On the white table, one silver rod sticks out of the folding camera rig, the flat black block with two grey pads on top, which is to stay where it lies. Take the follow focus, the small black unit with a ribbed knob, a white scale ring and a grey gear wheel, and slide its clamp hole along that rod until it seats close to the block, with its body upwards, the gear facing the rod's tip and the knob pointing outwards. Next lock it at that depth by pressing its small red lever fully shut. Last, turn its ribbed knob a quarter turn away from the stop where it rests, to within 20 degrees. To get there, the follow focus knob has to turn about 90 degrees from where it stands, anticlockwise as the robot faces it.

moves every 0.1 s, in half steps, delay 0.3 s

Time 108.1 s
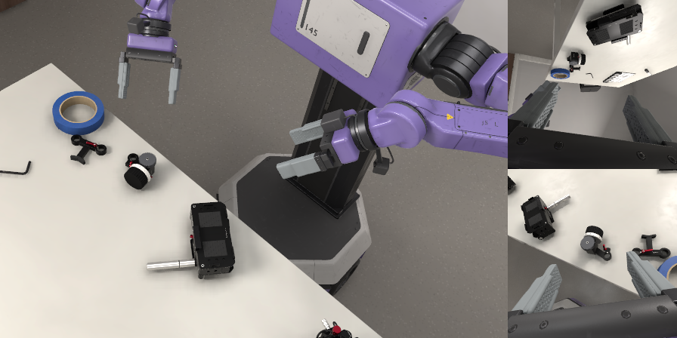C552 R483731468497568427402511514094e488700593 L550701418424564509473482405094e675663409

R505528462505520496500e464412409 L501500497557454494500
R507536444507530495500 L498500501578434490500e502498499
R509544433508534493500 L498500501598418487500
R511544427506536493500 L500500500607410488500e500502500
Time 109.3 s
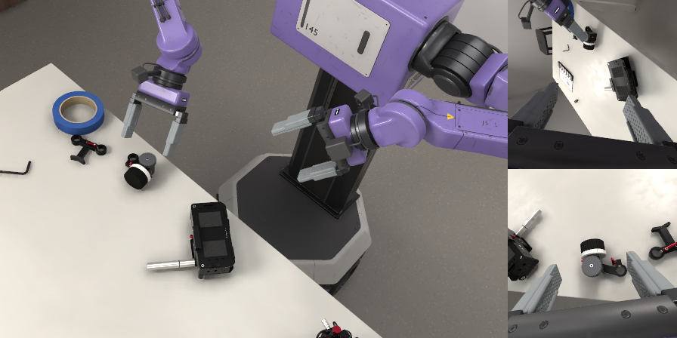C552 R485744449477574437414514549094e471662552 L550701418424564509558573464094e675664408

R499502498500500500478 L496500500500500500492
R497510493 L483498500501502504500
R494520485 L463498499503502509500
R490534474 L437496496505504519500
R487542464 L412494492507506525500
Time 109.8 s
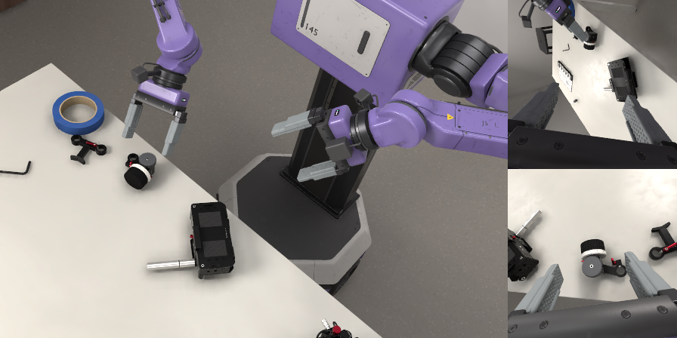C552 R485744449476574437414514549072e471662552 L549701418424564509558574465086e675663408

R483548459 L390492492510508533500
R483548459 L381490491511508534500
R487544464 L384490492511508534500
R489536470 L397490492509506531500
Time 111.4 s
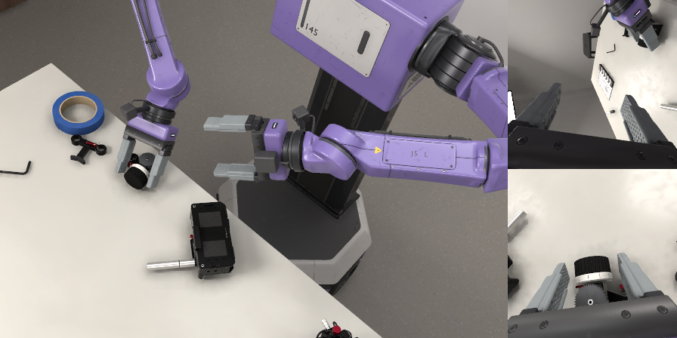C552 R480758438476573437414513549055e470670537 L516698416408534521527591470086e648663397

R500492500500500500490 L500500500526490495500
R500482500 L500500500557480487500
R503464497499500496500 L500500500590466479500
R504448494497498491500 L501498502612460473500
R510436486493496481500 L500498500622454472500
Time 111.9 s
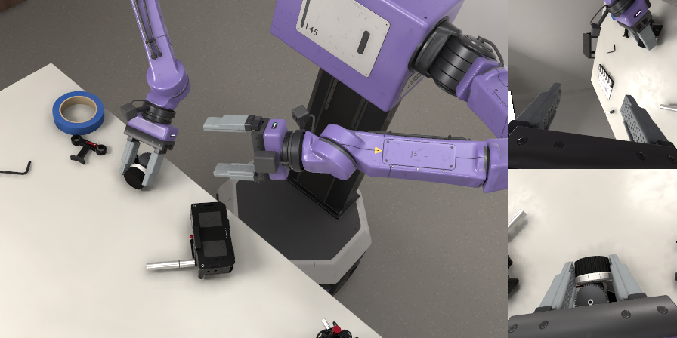C552 R480758438476573437414513549049e470669537 L516698416409534521528592473086e648663397

R513434478490492474500 L500498500626452470500
R517434470487490466500 L500500500627452470500
R519436465485488461500 L500500500627454470500
R519438465485488459500 L500500500616458474500
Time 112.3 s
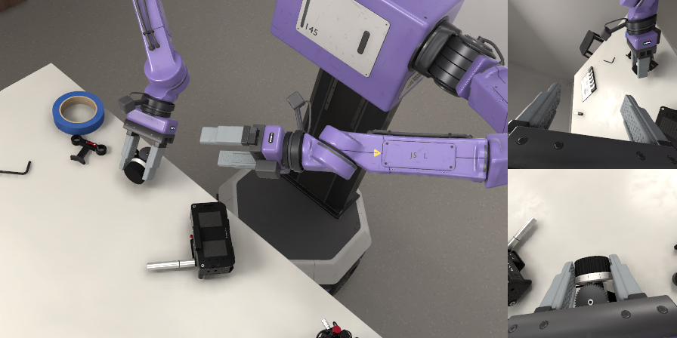C552 R481751437479573435414518548049e470666540 L516698416409534522540586532086e647659398

R518442468485488461500e512464498 L502500499600462478500
R515442467484490463500e505484502 L501502502577470482500
R516440464484490463500e492526518 L496504501547482489500
R518434463483488459500e481570529 L489508504
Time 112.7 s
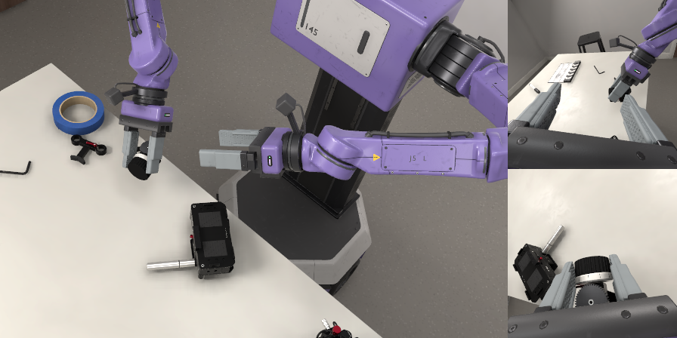C552 R484740431501570429418541540049e472659542 L516698416409534522532527591086e646656398

R519434465482488458500e478596527 L479516506
R517432466481486456500e482596521 L470524507
R517432466481486456500 L463530509
R518432468481486456500 L459534509
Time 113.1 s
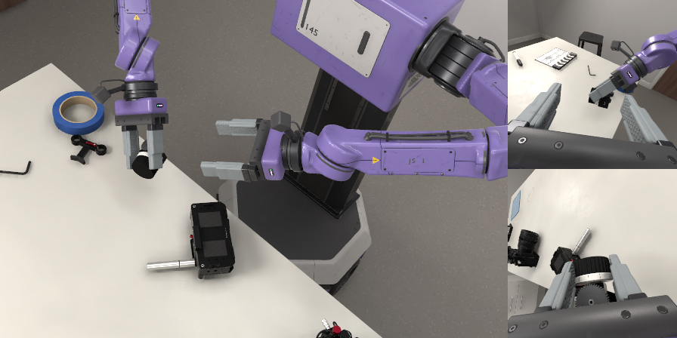C552 R487731426516563424425558532049e471662544 L515699416408534522523500597086e646655399

R516434468482488458500 L461532510
R514442474484490463500 L467528508
R511454479488492473500 L475520507
R508468486490494480500 L484512504
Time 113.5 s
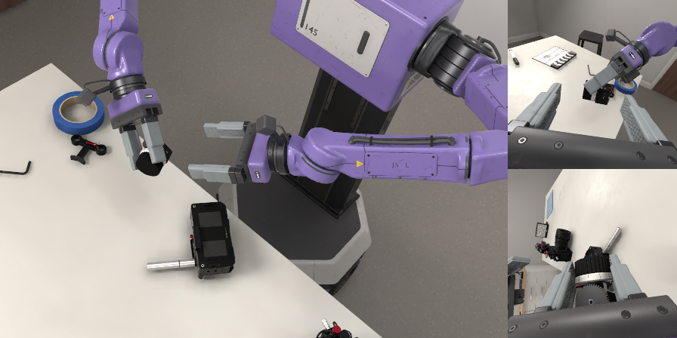C552 R490719420538547421442579519049e468679545 L509704418409534522523500597086e637659396

L493506503
hold
R502496499
hold
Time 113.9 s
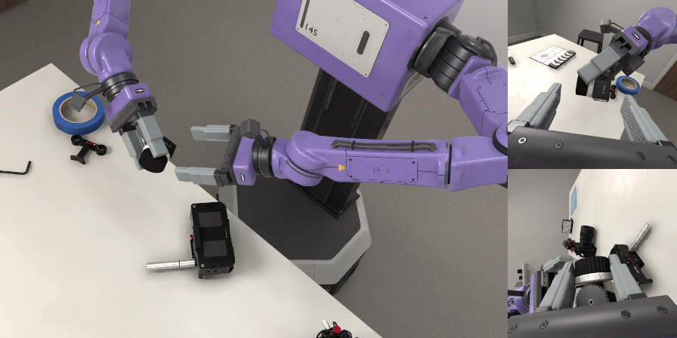C552 R491713416548536420454588512049e469683544 L505707419409534522523500597086e634661396

L500500500
hold
L496502501
L489504504
L477508506
L463514510499500498500
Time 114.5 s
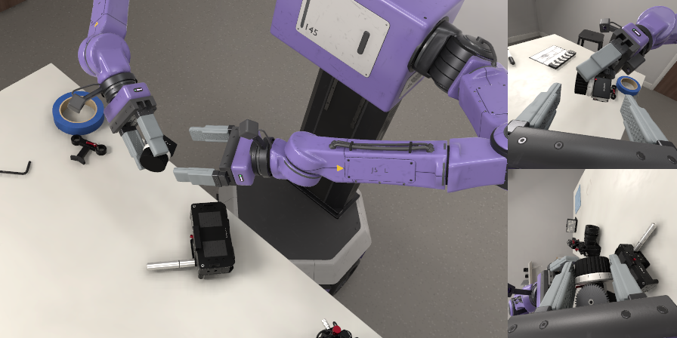C552 R492712416549534420456589510049e469684543 L504708419409534522523500597086e633662396

L455518512
L454518513500498496500
L459516511
L469510509
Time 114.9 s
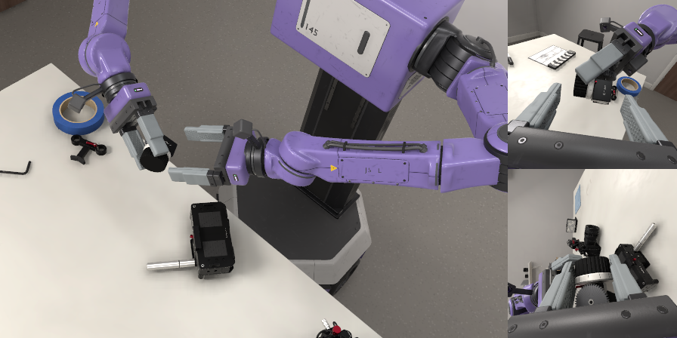C552 R492712416549534420456589510049e469684543 L500709419409534522523500597086e628662396

L482506504
hold
hold
L501500502500500500460
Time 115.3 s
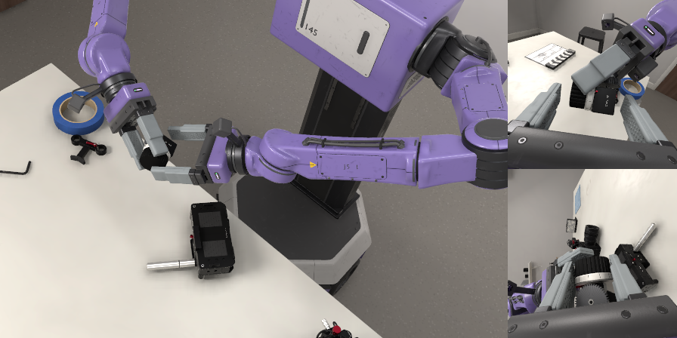C552 R492712416549534420456589510049e469684543 L494712421409536521522499597086e622662396

L501500502500500500460
L501500502500500500460
L499500498500500500490
L502500499500500500490
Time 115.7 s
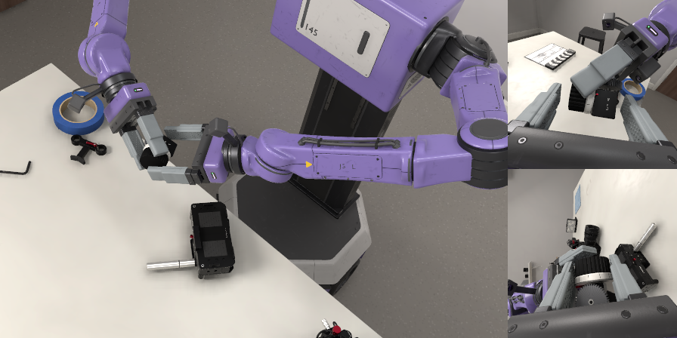C552 R492712416549534420456589510049e469684543 L493712421409536521522499598078e621662397

L502500499500500500490
hold
L500500500
hold
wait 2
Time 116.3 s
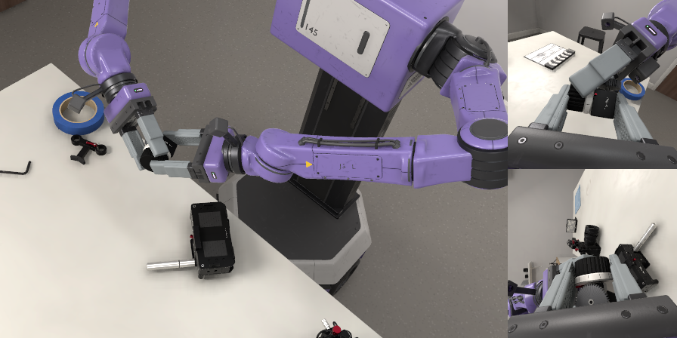C552 R492712416549534420456589510049e469684543 L493712422409536521522499597060e621663397

hold
R501498502500500500514
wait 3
R496496506
R482482521500500496500
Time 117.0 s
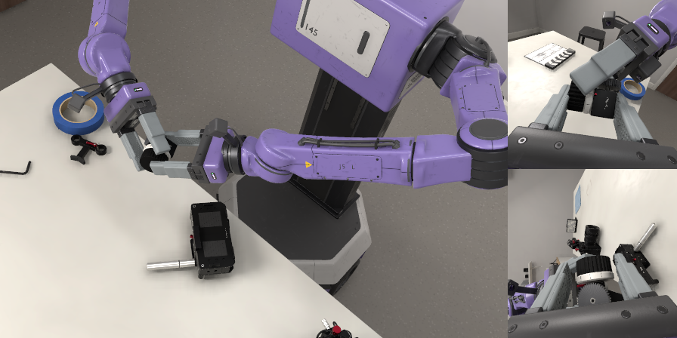C552 R492711416549534420456589510063e469684543 L493712421409536521522499598060e621663397

R478474538
R484478549500498496500
R500490547
R512502532
R518508515
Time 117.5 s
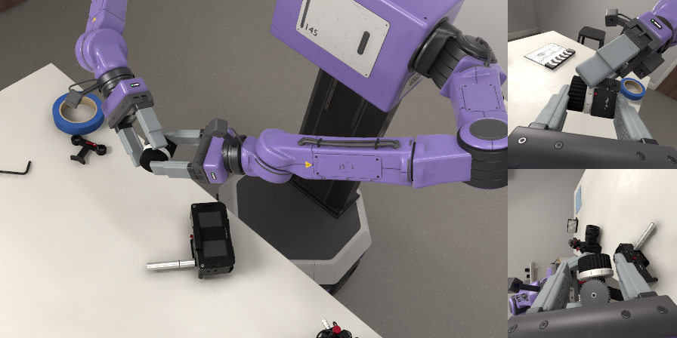C552 R490709418549533420457590511063e468683546 L493712421409536521522499597060e621662397

R520512501
R514510491
R504504483
R497500480
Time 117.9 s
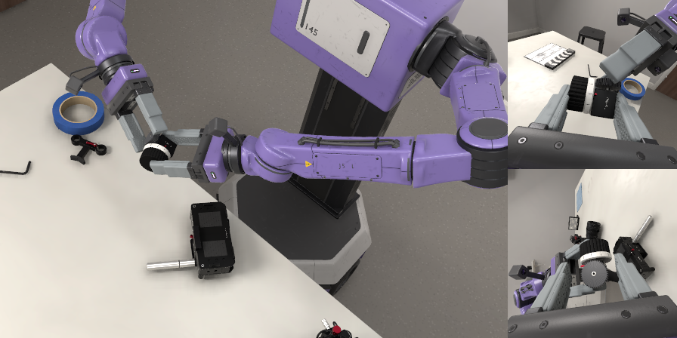C552 R490709424550533420458590510063e469683552 L493712422409536521522499597060e621663397

R494498477
R494498477
R494498479
R493498488500502500531
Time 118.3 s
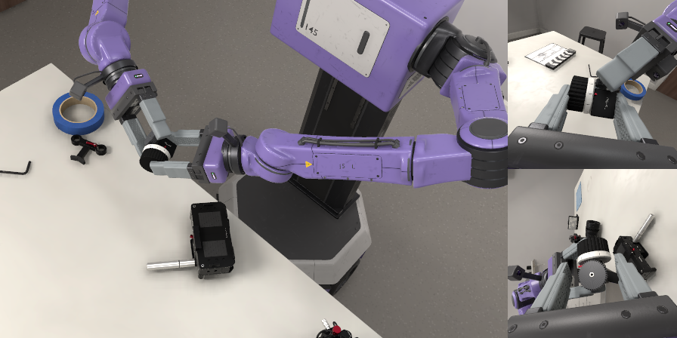C552 R491710422551533420458590510063e469683549 L493712421409536521522499598060e621662397

R489494504
R481490524 L501498502500500500500
R472484547
R466482557 L500498500
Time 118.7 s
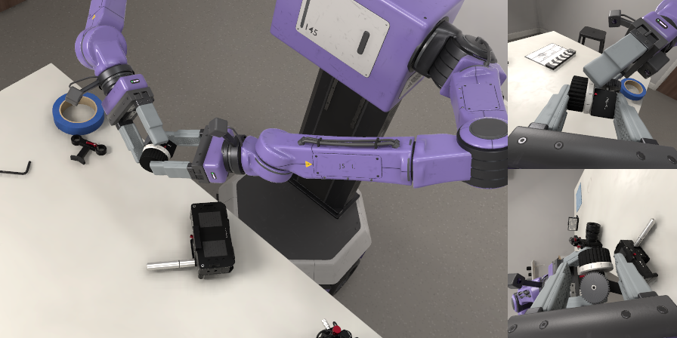C552 R490710419551533420458590511064e468683546 L493712421409536521522499598060e621662397

R467482555
R476486543
hold
R495496510
